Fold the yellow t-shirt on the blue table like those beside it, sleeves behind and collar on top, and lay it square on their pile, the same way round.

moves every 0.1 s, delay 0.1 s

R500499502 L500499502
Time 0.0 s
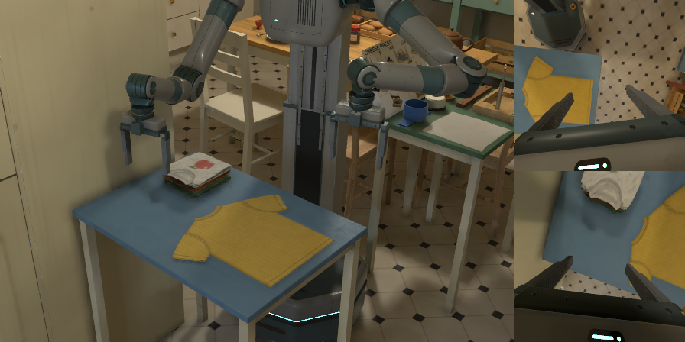C529 R417749700500600500589500454128e443709776 L570726667500600500589500454128e648672699

B503503500
B511510500
B522519499
B532528499
B540535499
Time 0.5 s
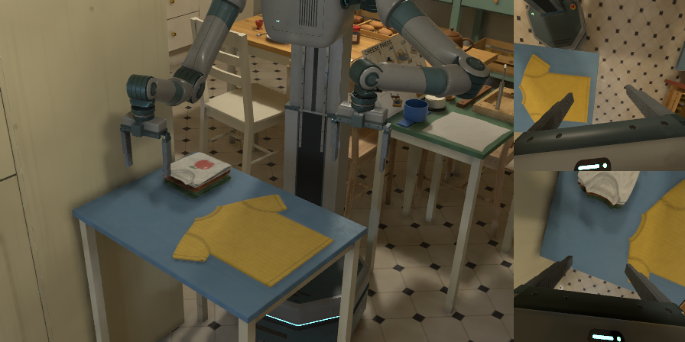C529 R419748693500600500589500454128e445709770 L572725660500600500589500454128e649672693

R502500497 B545539499
B546540499
B544539499
B539535499
B532528499
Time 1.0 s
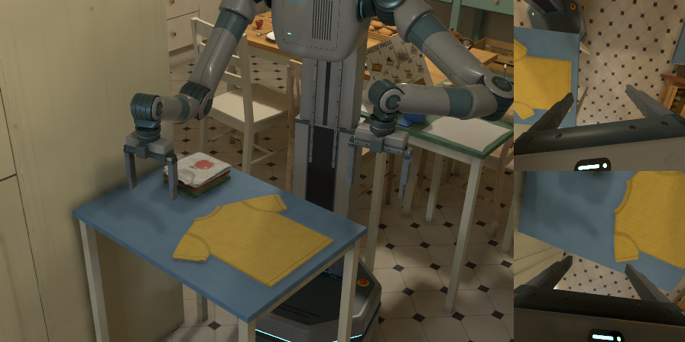C529 R426749662500600501589500454128e452709741 L579727628500600500589500454128e656672663

L498497504 B523520500
B512511500
hold
hold
hold
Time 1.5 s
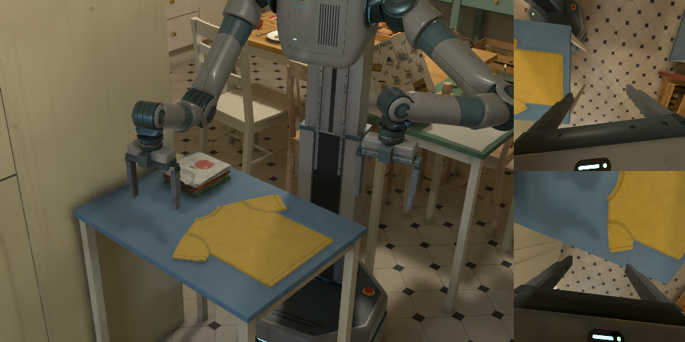C529 R429749652500600500589500454128e455710728 L581726618500600500589500454128e659672649

hold
hold
hold
hold
hold
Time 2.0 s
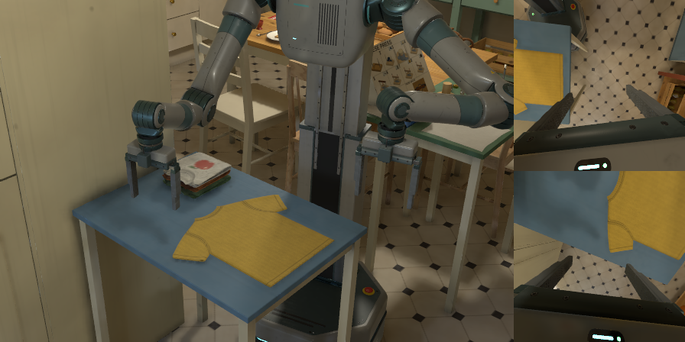C529 R429749651500600500589500454128e455709728 L582726618500600501589500454128e659672649

hold
hold
hold
hold
hold
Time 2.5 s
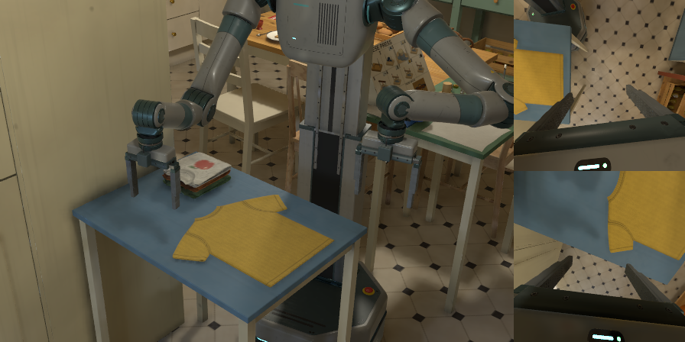C529 R429749652500600500589500454128e455709728 L581726618500600500589500454128e659672649

L498499503
L496500505501499501500
L492502507502497503500
L488504510503495505500e499502500
L483506513504493507500e500502501
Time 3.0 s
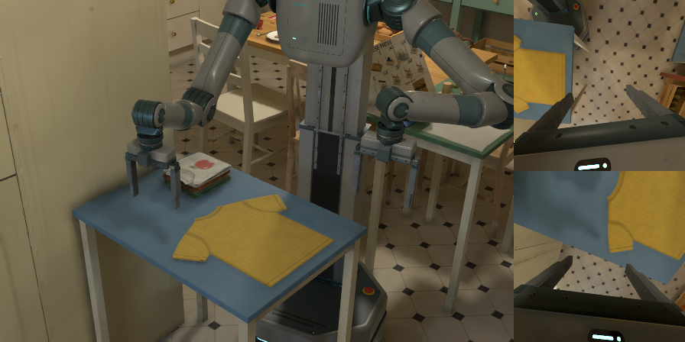C529 R429749652500600500589500454128e455709728 L580727619498600502590503456128e659673650

L479507517505492508500e500502501
L475507521506490510500e499504502
L470508524508488511500e500506503
L467508528511485513500e501507504
L463507531513483514500e500507504
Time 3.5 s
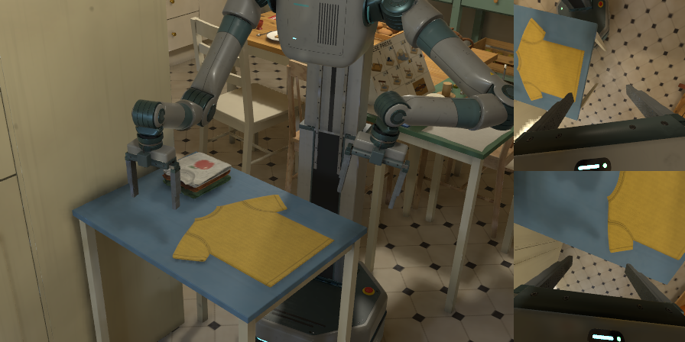C529 R429749652500600500589500454128e455709728 L570730627484598509594518470128e660674650

L460504534516480515500e501507504
L458501536518478515500e501506504
L456498538522476515500e501508505
L455495539525474515500e501509506
L453490539528472515500e501510507
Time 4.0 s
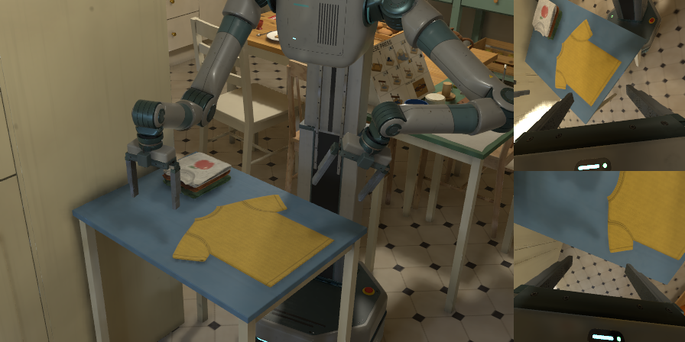C529 R429749652500600500589500454128e455709728 L553732641459588525591541508128e661676652

L454486537531470514500e502509507
L455482534535468513500e502510508
L456479529539466512500e503510508
L458476524542465511500e503511509
L461475517545464509500e503511509
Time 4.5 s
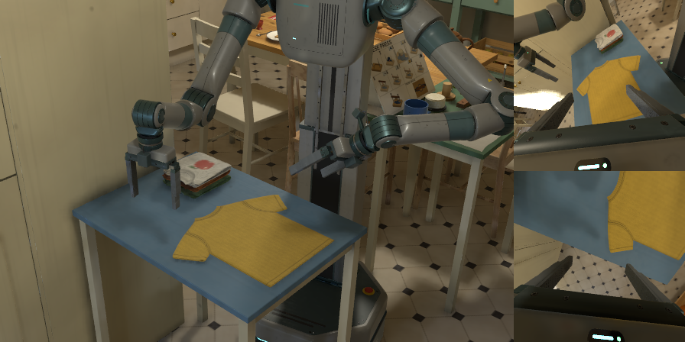C529 R429749652500600500589500454128e455709728 L533726656430561536566536566128e662680656

L466475510548464508500e503511510
L470477501551464507500e503512511
L475481493553463507500e504511512
L481487485555463506500e504511512
L487493479557463506500e504512512
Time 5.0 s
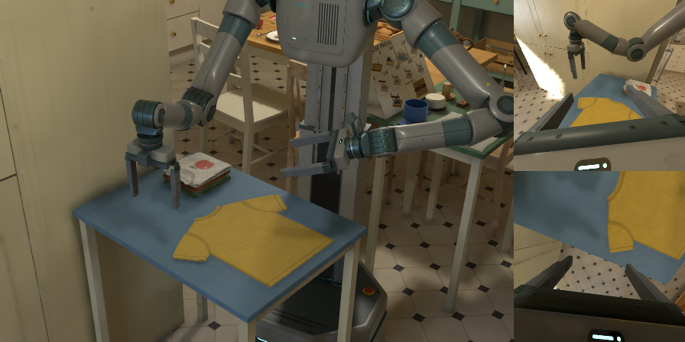C529 R429749652500600500589500454128e455709728 L520717657407529524517476596128e664684660

L492500476558464506500e503513512
L495505479558465506500
L496510485557468506500e498517513
L498514491556470507500e496519513
L502518494555471508500e496518512
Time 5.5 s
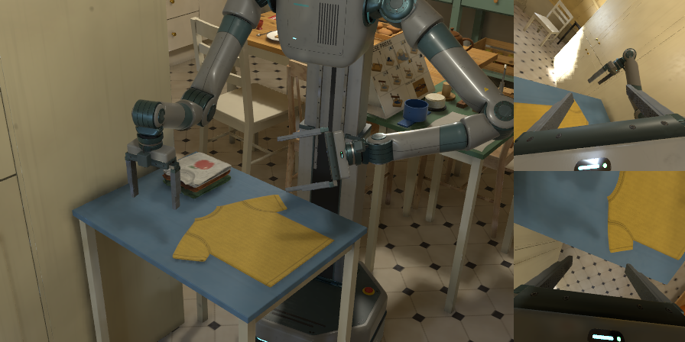C529 R429749652500600500589500454128e455709728 L517718648402515491483411542128e665688664

L506523496554471508500e496518512
L510528498553471508500e496516512
L514533501551471507500e495516512
L517536505548471507500e495515511
L521539508546471506500e496514511
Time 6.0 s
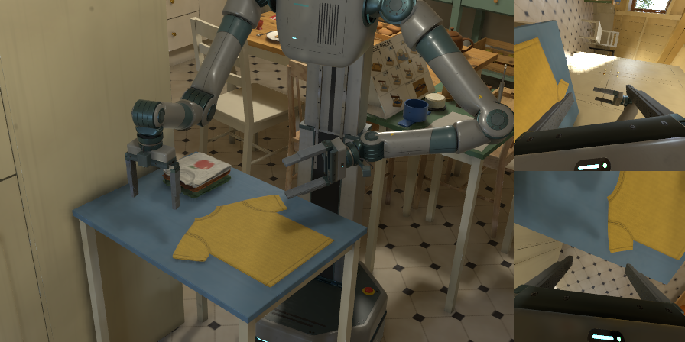C529 R429749652500600500589500454128e455709728 L520729647410523464494409458128e664696670

L523541512543471505500e496513510
L525540515540472504500e496512510
L526540519537473503500e496511510
L527538520534474503500e497510510
L527537523532475502500e497510509
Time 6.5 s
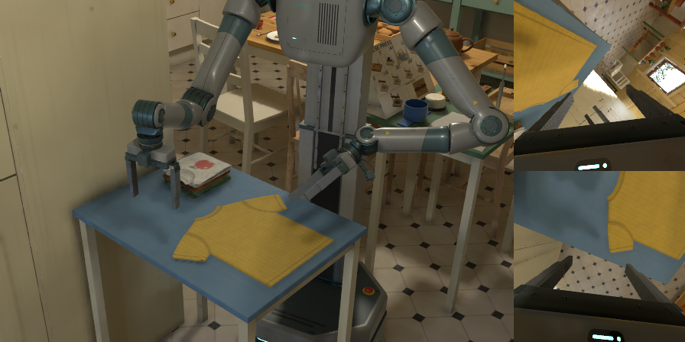C529 R429749652500600500589500454128e455709728 L531747652426545450527451417128e663701675

L527534524529476501500e497510508
L527530525525477500500e496509507
L526527525522479499500e497507507
L524524524519481499500e497506507
L522520522517483499500e497506506
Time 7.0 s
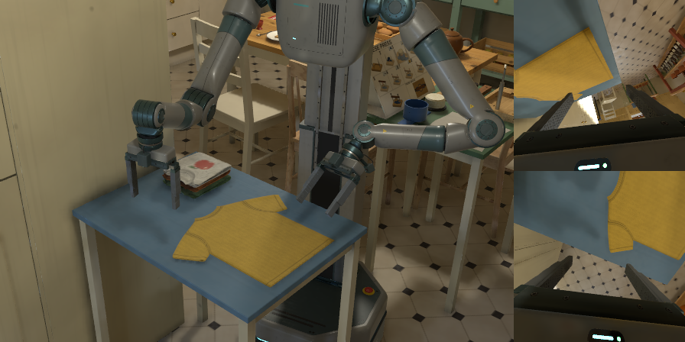C529 R429749652500600500589500454128e455709728 L542761662443564449556485419128e663705680

L519517521514485499500e497506505
L516513518511487498500e497505504
L514510515509490498500e497503503
L511507511507492498500e498502501
L507505508505495499500
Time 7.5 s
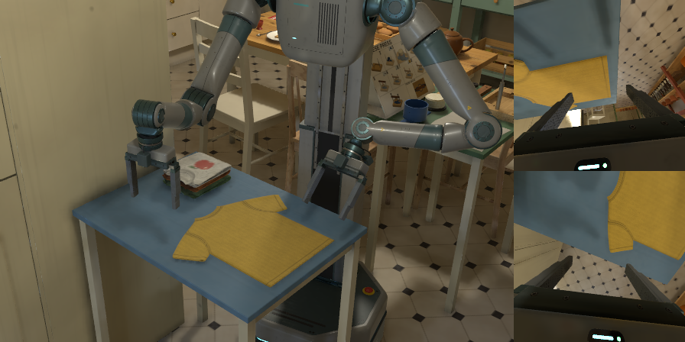C529 R429749652500600500589500454128e455709728 L550768669455575452572498430128e662707683

L504503505
hold
hold
L500499501
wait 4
L500498502
hold
hold
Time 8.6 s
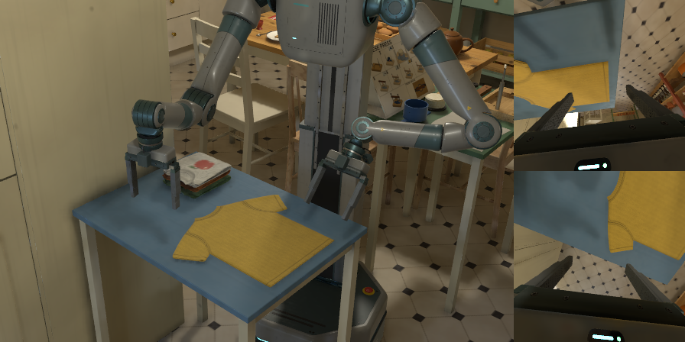C529 R429749652500600500589500454128e455709728 L551769671457577453574500433128e662707683

hold
R507500507499501500500e493503509 L499500501
R516500514499502501494e484506520 L499501501500500500494
R525502521499503502500e478509531 L499502501
R531502526498503502488e477510534 L500502501500500500495
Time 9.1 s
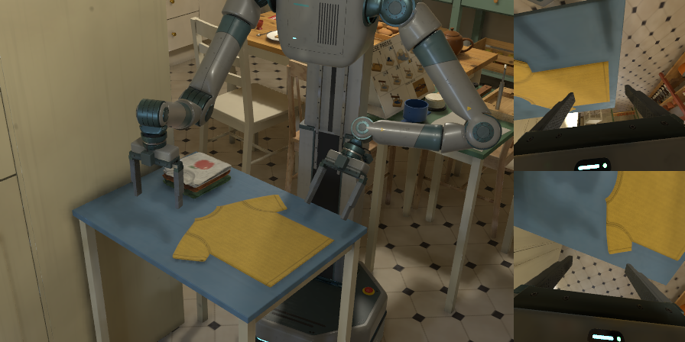C529 R432749654499600499588501452122e453710731 L551769671457577453574500433122e662708683

R537504531498504501500e480511536 L500503501
R542505534498505501494e484511536 L500504501500500500493
R547506537497506501500e488511536 L500504501
R550507539497506502493e491511535 L499505500499500500493
R553508541497507502500e494511533 L499505500
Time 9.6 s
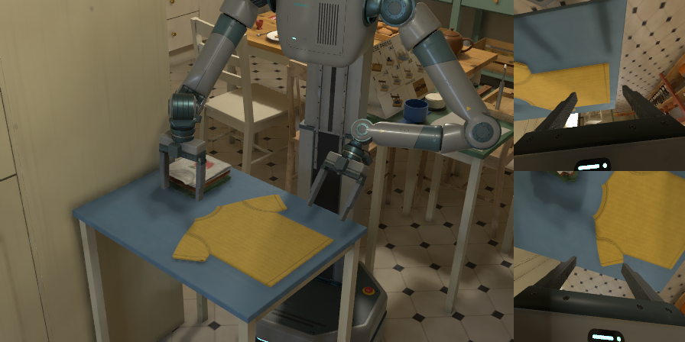C529 R449751667495600496584502446103e445715747 L551771671457577453574500433103e662708683

R554509542497507502492e496510529 L499506501500500500492
R555510543497508502500e499509527 L500506501
R555512544497508503492e500508524 L500507500500500500492
R555513544496508503500e502507519 L499507500
R554514543496508503491e502506515 L499507500500500500491
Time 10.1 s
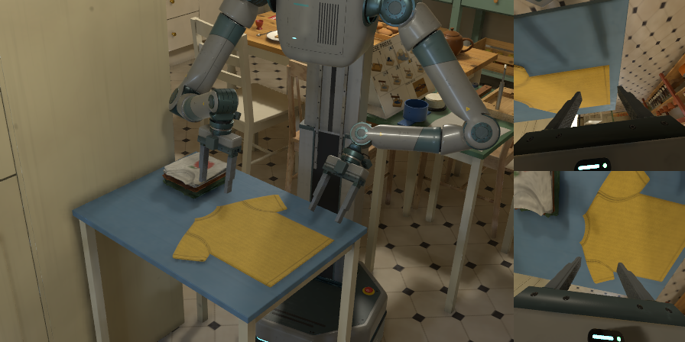C529 R472755684488599491578504437087e444720760 L551774670457577452574500433087e662709684

R552515542496509503500e502504509 L499507500
R550516540496509504491e502501502 L499507500500500500492
R547518538496509504500e502500496 L499508500
R543519536496509504492e502498489 L499507500500500500491
R539520533496509503500e503498484 L500507500
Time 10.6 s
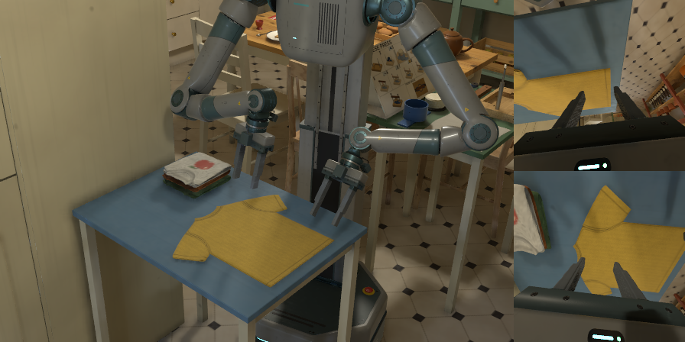C529 R493762701480597487568504427061e445721763 L550777670457577453574500433061e661709685

R536519530496509503492e505496478 L500507500500499500492
R532520528496509503500e507496476 L499507500
R528520525496508504493e510496475 L499507500500500500493
R524521522496508504500e512498477 L499507500
R520521520497508503500e514499479 L499506501
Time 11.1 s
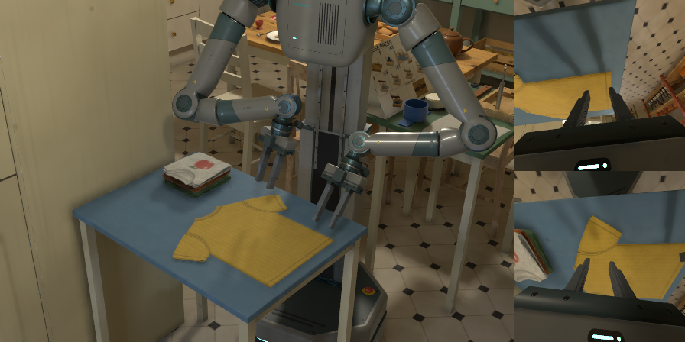C529 R508771713472595483558503419046e448720755 L550781670457577452574500433046e660711685

R517520517497507503500e514501484 L499505501
R514519515497507503500e515502488 L499505501
R512518512497506502500e514504493 L500505500
R509517511497506502500e513505497 L500505501
R507515509498505502500 L499504501
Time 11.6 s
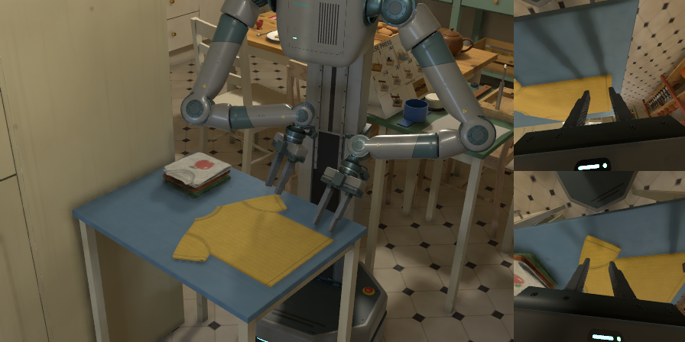C529 R515780719466592482549501413046e454721748 L550783669457577453574500433046e660711686

R506513508498504502500 L499503501
R504511506498503501500 L499502501
R503509505499503501500 L500502501
R501506503499502501500
hold
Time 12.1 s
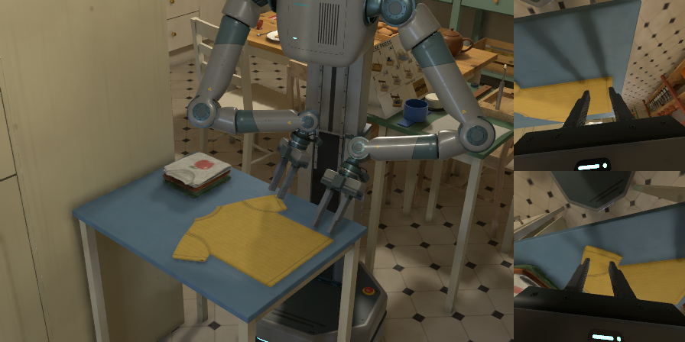C529 R517785722462591482544500410046e459724750 L550785669457577453574500433046e659712686

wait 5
R499499502
hold
hold
L499499501
hold
hold
R500501501 L500501501
R499504501500501500500 L500504501
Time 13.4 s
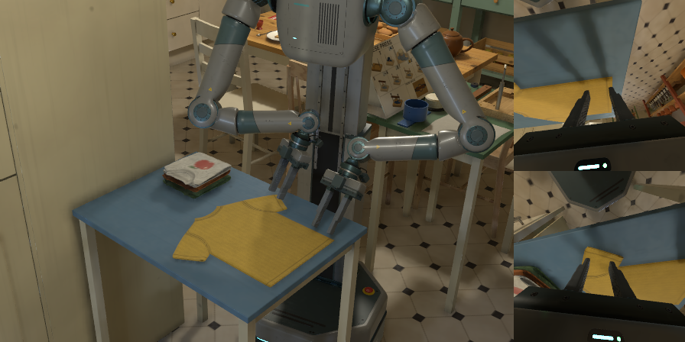C529 R517786722462591482543500410046e460724750 L550785669457577453574500433046e659712686

R499508501 L499507501499500500500
R499510501500502500500 L499510502
R499511500 L499511502
R500511500500502499500 L499511502
R500510500e500500500 L499509502
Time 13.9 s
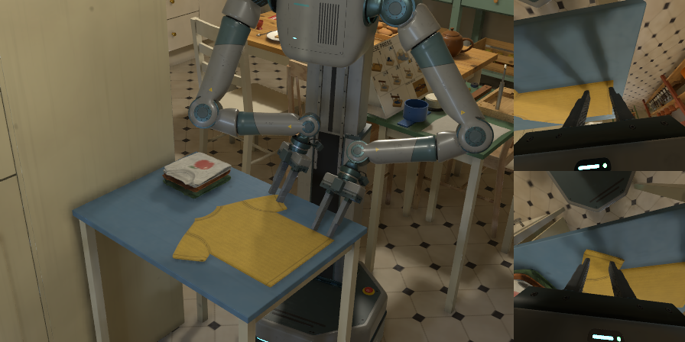C529 R517789722461591483542500409046e460725751 L550788669457576452574500433046e659713688

R500508501e499500499 L499507501
R499505501500501500497e499499499 L499504501500500500497
L500503501500500500509
hold
L500503501
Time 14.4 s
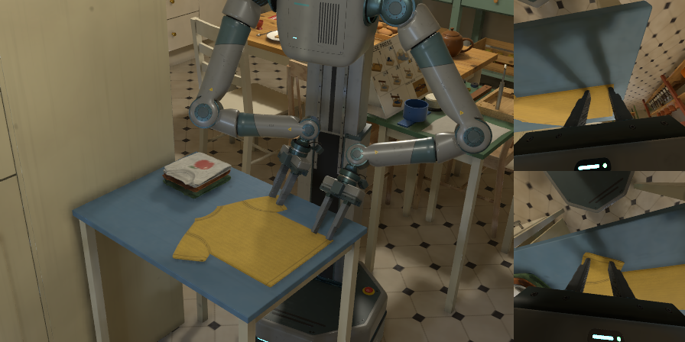C529 R517791722461591483540500408044e460725751 L550791669456576452574500433045e658714688

hold
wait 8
R499503501500500500493 L499502502501500499492
R499503501500500500490 L498502503501500499490
R499503501500500500493 L497502504501500499492
R499503502500500500490 L496502504501500500490
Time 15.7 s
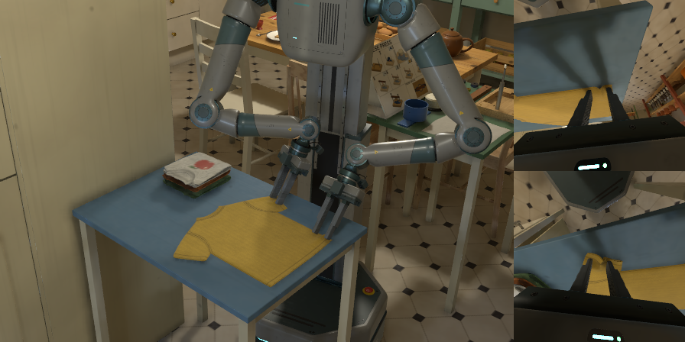C529 R517791722461591483540500408034e460725751 L549791669457576452574499433035e658714689

L496502505
L497502504500500500497
L498502504
hold
hold
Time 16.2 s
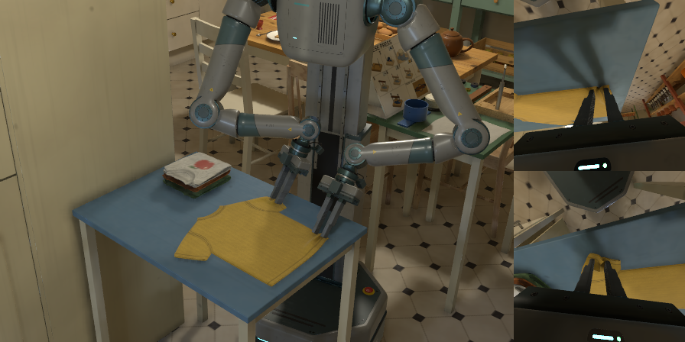C529 R517791721461591483540500408024e461725751 L548791670457576451574499433022e657715689

hold
hold
L499502502501500499503
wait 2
L500502502501500500497
hold
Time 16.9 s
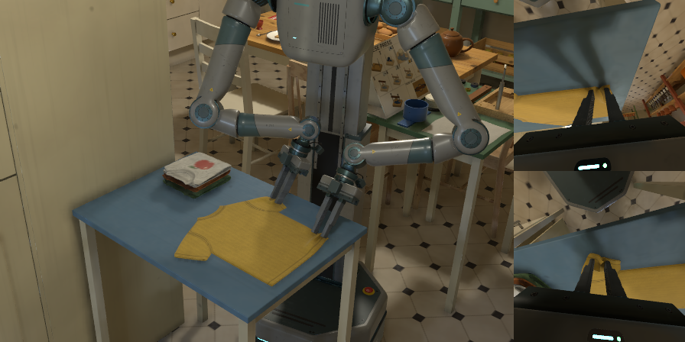C529 R517791722461591483540500408024e461725751 L548791671457576451574499433025e656715689

hold
hold
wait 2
L500502501500500499503
R499503502500500499490 L500502501500500499492
R499502502500500499490 L499502502500500500490
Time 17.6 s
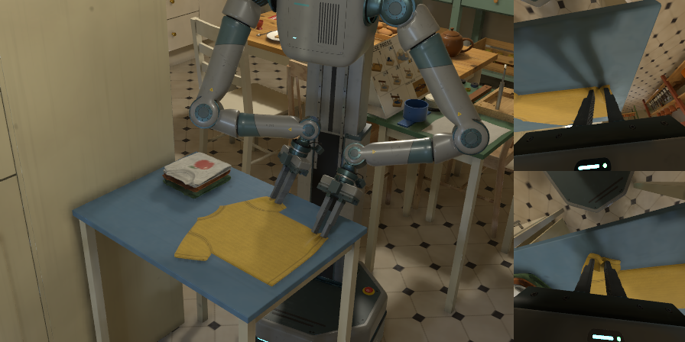C529 R517791722461591483540500408024e461725751 L548791671457576452574500433025e657715689

R499502502500500500492 L498502503501500500490
L497501504501500500493e497501497
R499502501501500500495 L497501505501500499493
L497502504
hold
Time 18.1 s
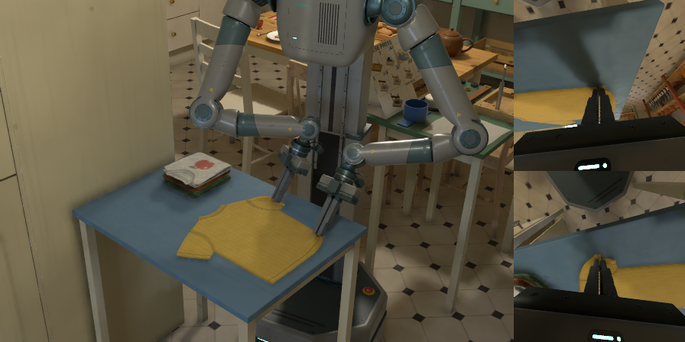C529 R517791722461591483540500409004e460725751 L547791671457576451574500433005e656716689

L498501503
hold
hold
hold
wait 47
R498497501501500498500 L500499501503500498500
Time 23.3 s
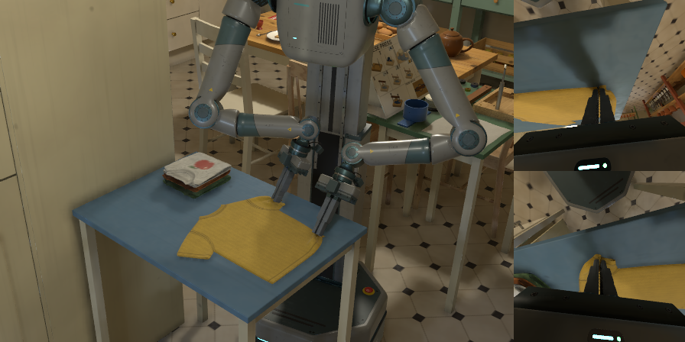C529 R517791722462591483540500409004e460725751 L547791672457576452574499433005e655716689

R498492500503500497500 L500497501505500496500
R497487499506500495500 L499496501508500493500
R497484498507500494500 L499495501509500492500
R496482497508500493500 L499494501511500490500
R495481496509500492500e482488493 L499493500512500489500
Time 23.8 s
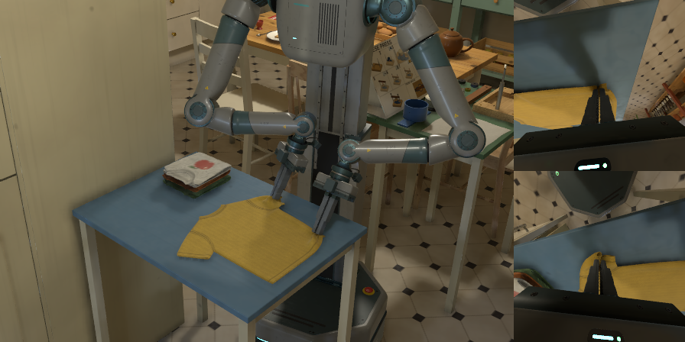C529 R516787721467594489541504409004e457723751 L547790672464584459575500433004e653715685

R493481494510500491500e480486492 L498493500513500488500
R492480492510500491500e479484491 L498492499514500488500
R490481490511500490500e476480486 L497492498515500487500
R489480489511500490500e472474480 L497492498515500486500
R487481487512500489500e469468476 L496492497516501485500
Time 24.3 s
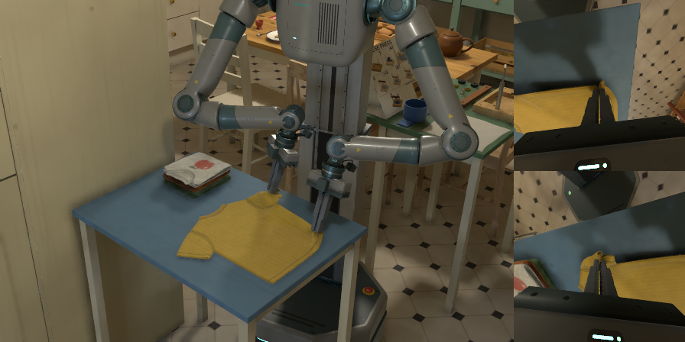C529 R513779717480598503542511410004e449718748 L546787671479595477575500433004e644713675

R485482486513500489500e469465477 L496492497517501485500
R484484483514500488500e472468483 L495492496517500485500
R483485482513501488500e477474489 L495493495517500485500
R482488481513501488500 L494493495517500484500
R481491480512500489500 L493493494517500485500
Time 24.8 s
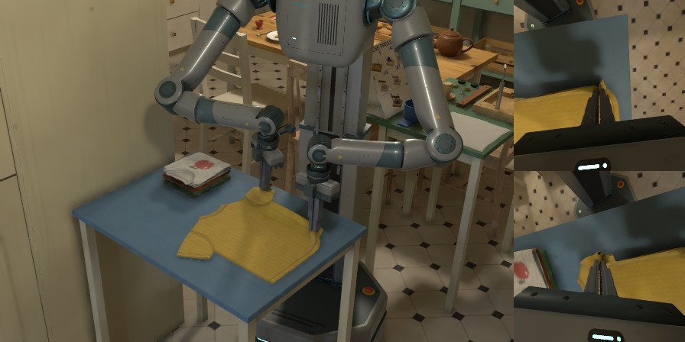C529 R506772710497597522544521413004e437705739 L544784669501600501574500433004e629711665

R481494480513500489500 L493494494517500485500
R480497479512500489500 L493496493517500485500
R481500479511500489500 L493497492516500486500
R482503479510500490500 L492498492515500486500e454491489
R482505480510500491500 L493499493514500487500e455487487
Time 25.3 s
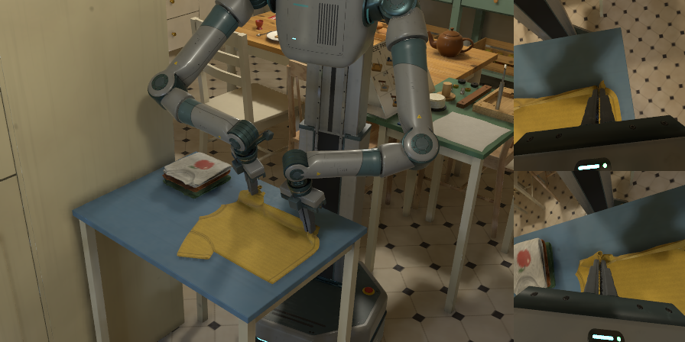C529 R498771701513591540549529418004e432699737 L541783665523594526574500433004e611709659

R483507482510500491500 L493500493513500488500e454483486
R484510484509500492500 L493501493512500489500e456482487
R486512485508500493500 L493501493511500490500e456483490
R488513486507500494500 L494502493509500491500e457487496
R489514488506500495500 L495502493508500492495
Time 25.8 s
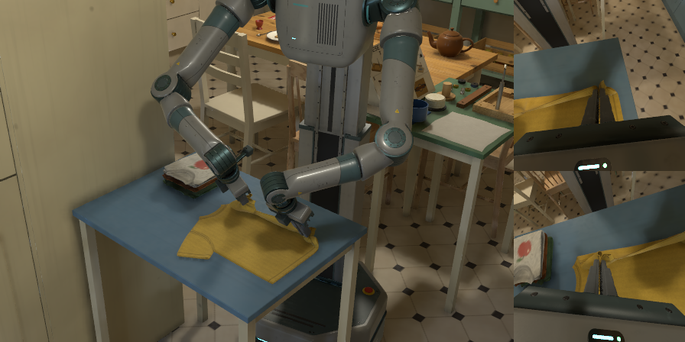C529 R490775693525582552553534422004e435698732 L537783662539582543574500433004e592703653

R490514490505500495500 L495503494507500493500
R491514491505500496500 L496503496506500494500
R493513493504500496500 L496503496505500495500
R495512494503500497500 L497503497504500496500
R496511496502499498500 L498503497503500497500
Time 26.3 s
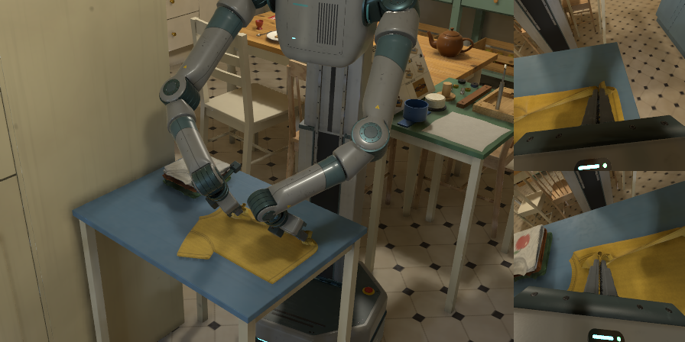C529 R486781689531575559555536425004e443699726 L535785660546572551574500433003e577700655

R497509497 L499502499502500498500
R498506499 L500501499
hold
R500500501500500500500
hold
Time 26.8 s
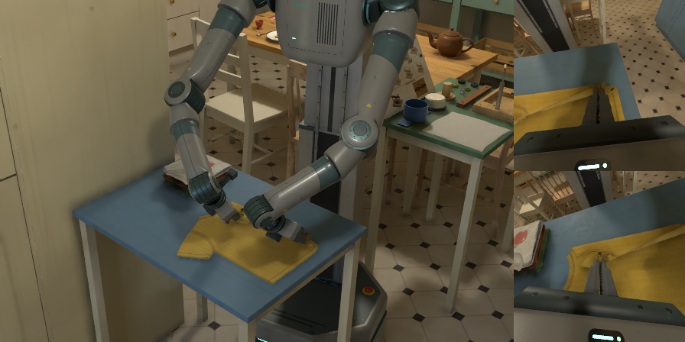C529 R485784687532574560556536426004e447699723 L534786659548570553574500433003e570700657

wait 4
R502499500 L501499501
hold
hold
L501499501
hold
hold
R500499501500500500510 L502499500500500500510
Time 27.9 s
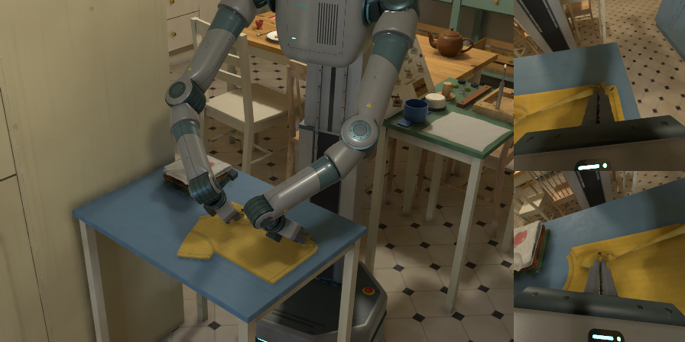C529 R485784687532573560556536426004e447699723 L534786658548570553574500433003e570700657

R500499500500500500520 L503499498500500500521
R499499500 L504499496
R499499499500500500512 L504499495500500500512
R498499499 L504499494
R498498498500500500509 L503498494500500500509
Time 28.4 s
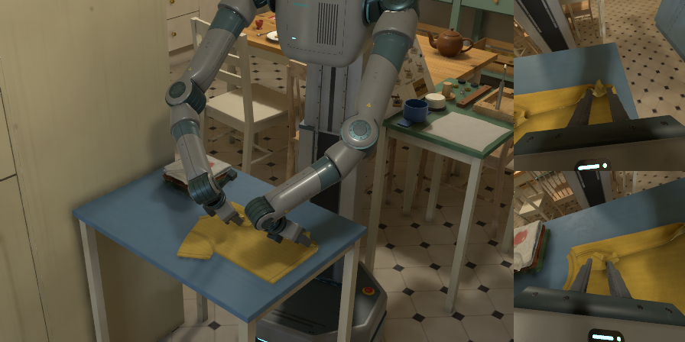C529 R485784687532573560556536426036e448699722 L535786657548570553574500433036e570699657

R497497497 L502497493
R496497496 L500496493
R495496495499499500500 L498496494
R495495495498497500500 L497495495499500501500
R493494493497495500500 L495494495498500501500
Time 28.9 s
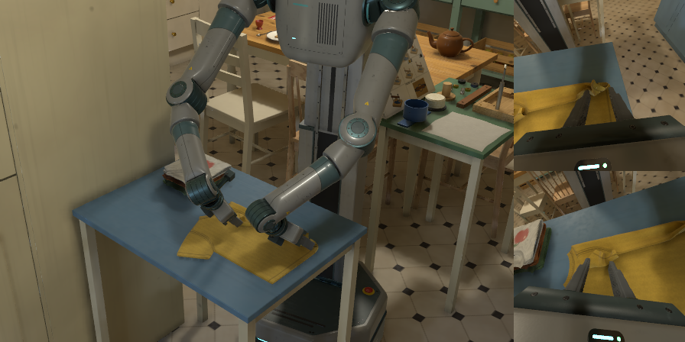C529 R483784685532573560556536426045e448698721 L536785654548570553574500433045e568698657

R492493492496494499500 L494492493497500502500
R490491489495493499500 L492490491
R488489488494492498500 L490488489497500502500
R486487486493491498500 L488486487497500503500
R484486485492490498500 L487485486497500503500
